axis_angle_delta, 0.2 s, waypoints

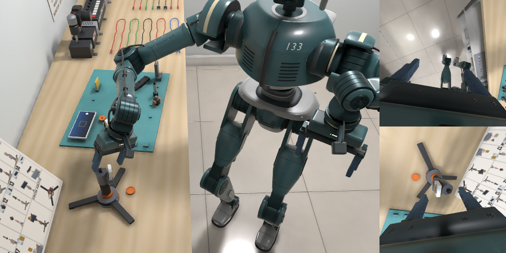R 558 -300 175, 30 -25 -92, 88 -29 37, 76. L 387 253 373, 0 0 -100, 0 -100 0, 110. Base. Camera 1003 269 1025, -59 -37 -71, -53 85 0

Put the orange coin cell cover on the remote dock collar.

right position: 0.7 -0.5 0.9; rotation: 0.61 0.45 -0.65 17.7
left position: 0.0 0.0 0.0
base: 0.0 0.0 0.0
